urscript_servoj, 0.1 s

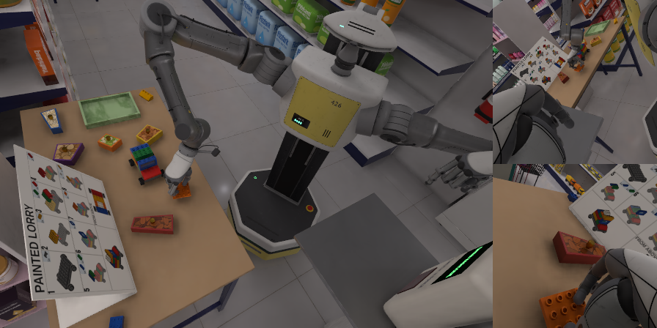R joints 97 77 -118 125 -140 48 -84, 520 -297 34, 0 0 -100, 100 -4 0, 14, tips 16 29 122, 18 71 123, 7 48 71, -11 45 64. L joints -35 86 89 131 145 -94 -16, 271 398 378, 0 1 -100, -42 91 1, 55, tips 11 -2 134, 16 -100 136, 7 -47 80, -11 -44 71. Torso joints 614. Base. Camera 923 55 867, -60 -20 -77, -49 86 16
servoj([1.6967, 1.3374, -2.0644, 2.1901, -2.4418, 0.8340, -1.4593]) # right
rq_move(220) # right
set_thumb([0.016, 0.029, 0.122]) # right
set_index([0.018, 0.071, 0.123]) # right
set_middle([0.007, 0.048, 0.071]) # right
set_ring([-0.011, 0.045, 0.064]) # right
servoj([-0.6091, 1.5064, 1.5459, 2.2811, 2.5343, -1.6361, -0.2769]) # left
rq_move(120) # left
set_thumb([0.011, -0.002, 0.134]) # left
set_index([0.016, -0.100, 0.136]) # left
set_middle([0.007, -0.047, 0.080]) # left
set_ring([-0.011, -0.044, 0.071]) # left
set_torso([0.614])
set_base([0.000, 0.000, 0.0000])

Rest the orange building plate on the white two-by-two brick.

servoj([1.6952, 1.3364, -2.0641, 2.1895, -2.4429, 0.8340, -1.4585]) # right
rq_move(212) # right
set_thumb([0.016, 0.027, 0.122]) # right
set_index([0.018, 0.074, 0.123]) # right
set_thumb([0.010, -0.003, 0.134]) # left
set_ring([-0.011, -0.044, 0.070]) # left
set_base([0.000, 0.000, -0.0002])
